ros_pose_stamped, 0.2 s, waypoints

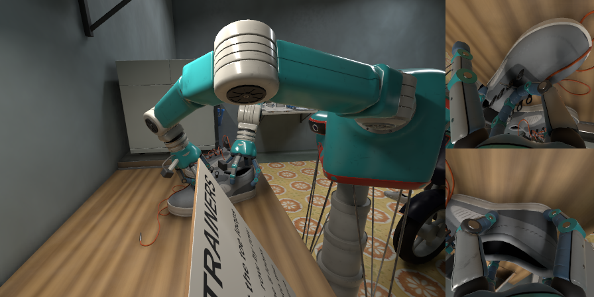R 368 195 57, 7 38 -92, -99 11 -3, 85, tips 0 -53 124, 56 0 123, 0 45 123, -58 0 124. L 461 281 82, -30 -29 -91, 69 59 -42, 0, tips 0 4 114, 91 0 113, 0 -5 115, -89 0 114. Base. Camera 207 803 364, 31 -90 -30, -95 -32 -3
right_pose: {position: {x: 0.3677, y: 0.1947, z: 0.0570}, orientation: {x: -0.657, y: 0.728, z: 0.118, w: 0.156}}
right_gripper: {position: 0.0849}
right_thumb: {thumb_x: 0.0000, thumb_y: -0.0529, thumb_z: 0.1239}
right_index: {index_x: 0.0558, index_y: 0.0000, index_z: 0.1231}
right_middle: {middle_x: 0.0000, middle_y: 0.0454, middle_z: 0.1232}
right_ring: {ring_x: -0.0576, ring_y: 0.0000, ring_z: 0.1237}
left_pose: {position: {x: 0.4610, y: 0.2809, z: 0.0820}, orientation: {x: -0.407, y: -0.888, z: 0.200, w: 0.077}}
left_gripper: {position: 0.0000}
left_thumb: {thumb_x: 0.0000, thumb_y: 0.0041, thumb_z: 0.1145}
left_index: {index_x: 0.0913, index_y: 0.0000, index_z: 0.1127}
left_middle: {middle_x: 0.0000, middle_y: -0.0046, middle_z: 0.1153}
left_ring: {ring_x: -0.0894, ring_y: 0.0000, ring_z: 0.1143}
base: {forward: 0.0000, left: 0.0000, turn_left: 0.000}

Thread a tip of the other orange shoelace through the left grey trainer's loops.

right_pose: {position: {x: 0.3698, y: 0.1949, z: 0.0548}, orientation: {x: -0.642, y: 0.739, z: 0.126, w: 0.162}}
right_gripper: {position: 0.0704}
right_thumb: {thumb_x: 0.0010, thumb_y: -0.0237, thumb_z: 0.1192}
right_index: {index_x: 0.0103, index_y: 0.0050, index_z: 0.1141}
right_middle: {middle_x: 0.0090, middle_y: 0.0014, middle_z: 0.1062}
right_ring: {ring_x: -0.0206, ring_y: 0.0060, ring_z: 0.1196}
left_pose: {position: {x: 0.4593, y: 0.2820, z: 0.0815}, orientation: {x: -0.414, y: -0.885, z: 0.202, w: 0.075}}
left_thumb: {thumb_x: 0.0000, thumb_y: 0.0041, thumb_z: 0.1105}
left_index: {index_x: 0.0933, index_y: 0.0000, index_z: 0.1107}
left_middle: {middle_x: 0.0000, middle_y: -0.0026, middle_z: 0.1103}
left_ring: {ring_x: -0.0954, ring_y: 0.0000, ring_z: 0.1093}
base: {forward: 0.0002, left: 0.0000, turn_left: 0.000}
